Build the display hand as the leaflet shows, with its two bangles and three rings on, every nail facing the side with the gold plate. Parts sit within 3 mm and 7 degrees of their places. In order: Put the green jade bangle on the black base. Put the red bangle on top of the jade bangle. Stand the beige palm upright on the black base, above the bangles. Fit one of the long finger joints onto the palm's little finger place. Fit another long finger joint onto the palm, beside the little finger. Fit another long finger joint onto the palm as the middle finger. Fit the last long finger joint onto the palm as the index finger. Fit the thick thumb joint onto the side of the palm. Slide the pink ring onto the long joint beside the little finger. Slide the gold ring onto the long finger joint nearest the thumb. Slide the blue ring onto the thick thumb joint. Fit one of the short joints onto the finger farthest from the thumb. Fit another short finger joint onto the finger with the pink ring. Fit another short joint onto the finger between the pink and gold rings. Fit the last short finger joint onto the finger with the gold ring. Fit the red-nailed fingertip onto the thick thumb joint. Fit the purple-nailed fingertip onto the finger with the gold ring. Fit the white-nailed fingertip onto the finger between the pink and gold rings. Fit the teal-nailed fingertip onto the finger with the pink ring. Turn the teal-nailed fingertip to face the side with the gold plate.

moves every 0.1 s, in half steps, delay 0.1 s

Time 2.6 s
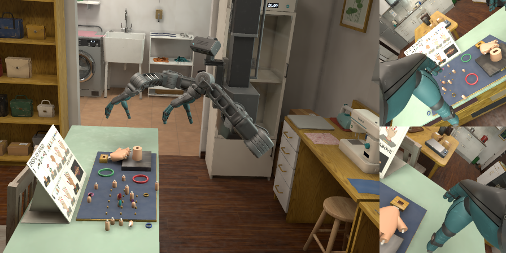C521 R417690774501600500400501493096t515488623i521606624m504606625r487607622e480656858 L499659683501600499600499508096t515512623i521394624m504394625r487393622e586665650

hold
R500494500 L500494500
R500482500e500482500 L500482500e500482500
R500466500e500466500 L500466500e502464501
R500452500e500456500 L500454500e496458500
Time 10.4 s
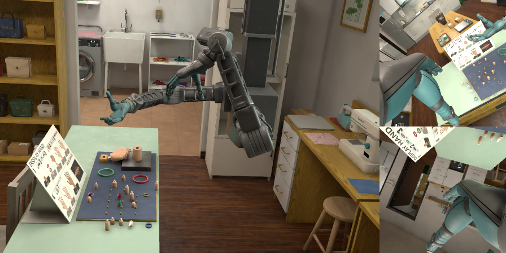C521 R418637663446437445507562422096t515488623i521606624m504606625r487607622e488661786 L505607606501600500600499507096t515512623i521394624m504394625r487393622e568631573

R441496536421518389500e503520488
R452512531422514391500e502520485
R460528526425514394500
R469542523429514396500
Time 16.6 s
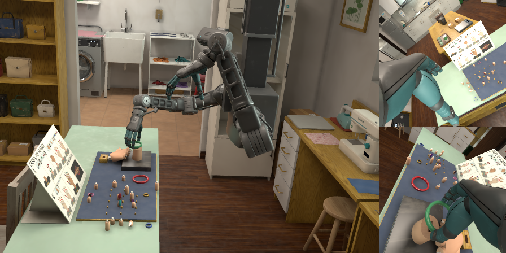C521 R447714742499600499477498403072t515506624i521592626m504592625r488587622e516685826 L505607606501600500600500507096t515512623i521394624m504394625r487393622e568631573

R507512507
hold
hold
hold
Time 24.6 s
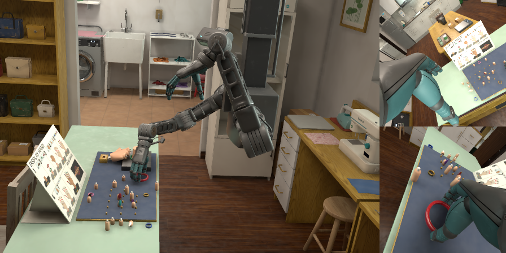C521 R458734698499600498474498404072t515505625i521592625m504592625r488588622e508698799 L505607606501600500600499507096t515512623i521394624m504394625r487393622e568631573

R488428549500496500500m501494500
R485428573
R482434593500496500500
R482446600501494498500
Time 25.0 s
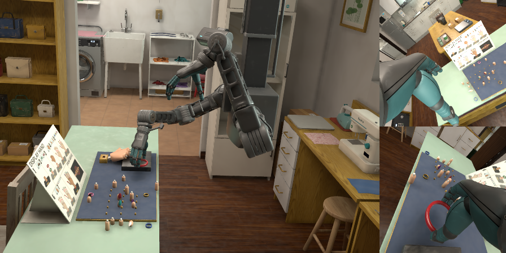C521 R455719712499600498476498403072t515505624i521591625m504592625r488587622e508692809 L505607606500600500600500507096t515512623i521394624m504394625r487393622e568631573

R479460605501494498500
R478472607500494500500
R480486603
R482500593501496498500
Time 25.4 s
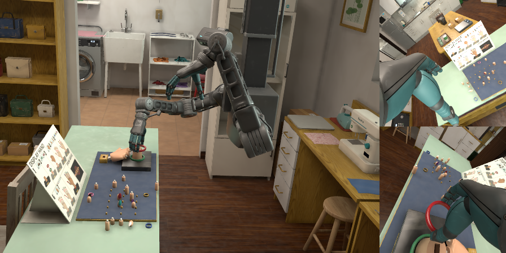C521 R450713738499600498480498402072t515505624i521591625m504592625r488587622e513687822 L505607606500600500600500507096t515512623i521394624m504394625r487393622e568631573

R487516565
R493522533
R497516512500500500500
hold
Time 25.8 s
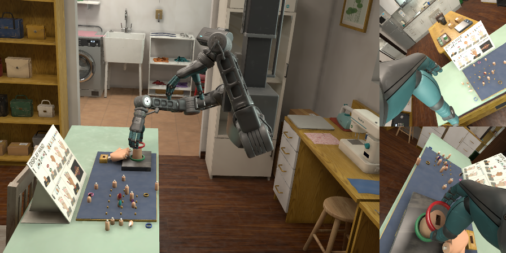C521 R448716744500600498481498402072t515505624i521591625m504592625r488587622e517686826 L505607606501600500600499507096t515512623i521394624m504394625r487393622e568631573

hold
hold
R506506499502500504500
R510510499503500507500
R510514499501500506500
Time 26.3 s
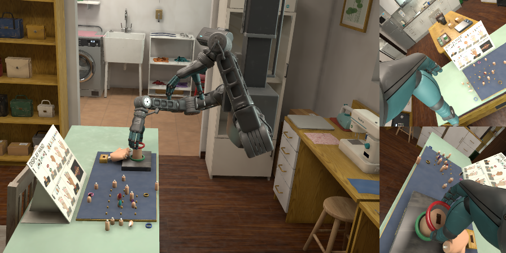C521 R449717744498600499481499402072t515505624i521591625m504592625r488587622e518686827 L505607606500600500600500507096t515512623i521394624m504394625r487393622e568631573

R506518499
R503524499
R502526501
R502524501
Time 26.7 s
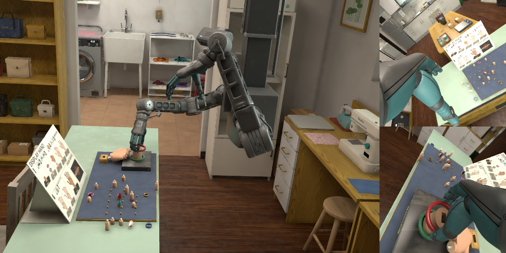C521 R450722744496600499481498402072t515505624i521591625m504592625r488587622e519688828 L505607606501600500600500507096t515512623i521394624m504394625r487393622e568631573

R502520501t499516500i500491501
R501512498
hold
Rr500497500
